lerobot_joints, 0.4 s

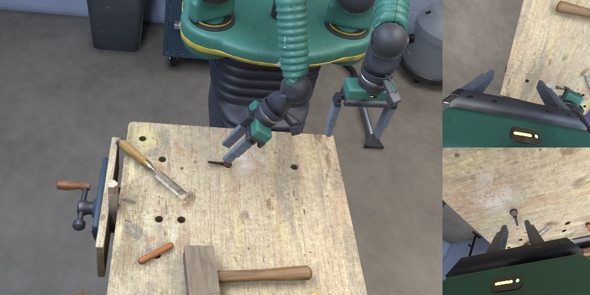R joints -28 40 -4 111 -33 48 144, 426 -158 58, -2 -50 -87, 100 -5 0, 44. L joints -11 24 0 92 0 64 11, 507 113 226, 0 0 -100, 0 -100 0, 110. Torso joints 694. Camera 1463 -377 1158, -68 13 -72, 7 99 12
{"right_j1.pos": -27.7, "right_j2.pos": 39.8, "right_j3.pos": -3.5, "right_j4.pos": 111.4, "right_j5.pos": -33.3, "right_j6.pos": 48.5, "right_j7.pos": 144.0, "right_grip.pos": 40, "left_j1.pos": -11.1, "left_j2.pos": 24.1, "left_j3.pos": -0.4, "left_j4.pos": 91.9, "left_j5.pos": 0.1, "left_j6.pos": 64.0, "left_j7.pos": 10.6, "left_grip.pos": 100, "t1.pos": 693.9}

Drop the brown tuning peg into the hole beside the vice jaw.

{"right_j1.pos": -28.3, "right_j2.pos": 43.6, "right_j3.pos": -4.3, "right_j4.pos": 110.6, "right_j5.pos": -33.8, "right_j6.pos": 45.7, "right_j7.pos": 145.7, "right_grip.pos": 40, "left_j1.pos": -11.1, "left_j2.pos": 24.1, "left_j3.pos": -0.4, "left_j4.pos": 91.9, "left_j5.pos": 0.1, "left_j6.pos": 64.0, "left_j7.pos": 10.6, "left_grip.pos": 100, "t1.pos": 693.9}
